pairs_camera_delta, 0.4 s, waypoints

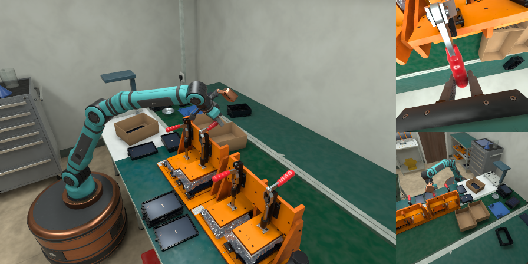R 106 -48 1190, 50 53 69, -52 -45 73, 27. Base. Camera 967, -1 -84 -54

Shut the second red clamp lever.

position x=-21 y=-13 z=-23 rotation rx=+0.0 ry=+0.0 rz=+0.1 grip=-5
